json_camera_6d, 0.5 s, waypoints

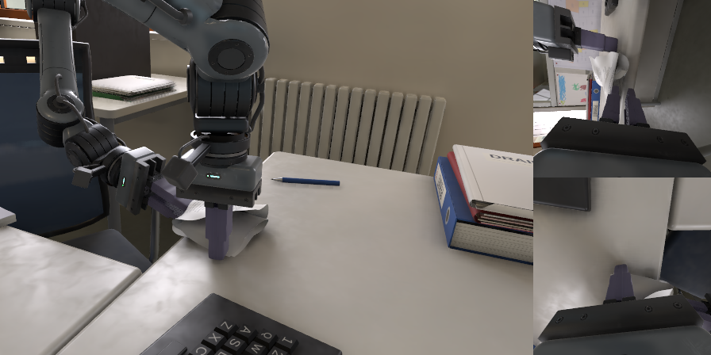R -62 90 524, -6 93 36, -98 -12 16, 0. L -127 51 629, 83 48 -30, -31 83 46, 14. Base. Camera 291, 7 -93 -36
{"right": {"position": [-0.062, 0.090, 0.524], "rotation": [-0.196, 0.344, -0.918, -0.979, -0.124, 0.162], "gripper": 0.000}, "left": {"position": [-0.127, 0.051, 0.629], "rotation": [-0.469, 0.290, -0.834, -0.314, 0.828, 0.464], "gripper": 0.014}, "base": [0.000, 0.000, 0.000]}

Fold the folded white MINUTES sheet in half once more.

{"right": {"position": [-0.064, 0.094, 0.525], "rotation": [-0.197, 0.338, -0.920, -0.979, -0.124, 0.165], "gripper": 0.000}, "left": {"position": [-0.123, 0.055, 0.626], "rotation": [-0.469, 0.290, -0.834, -0.316, 0.827, 0.465], "gripper": 0.014}, "base": [0.000, 0.000, -0.001]}
